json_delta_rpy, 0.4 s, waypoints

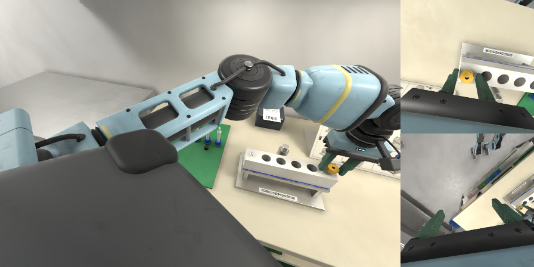R 349 -314 1304, 0 0 -100, 0 100 0, 110. L 583 13 1019, 0 1 -100, -49 87 1, 40. Base. Head 48 43. Camera 116 62 1408, 49 55 -68, 75 -67 0

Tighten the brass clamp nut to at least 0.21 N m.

{"right": {"position": {"x": -0.1, "y": 0.2, "z": 0.3}}, "left": {"position": {"x": 0.1, "y": 0.4, "z": -0.8}, "rotation": {"roll": 0.0, "pitch": 0.0, "yaw": 48.8}}, "base": {"forward": -0.1, "left": 0.0, "turn_left": 0.0}, "head": {"pan": -0.1, "tilt": 0.0}}
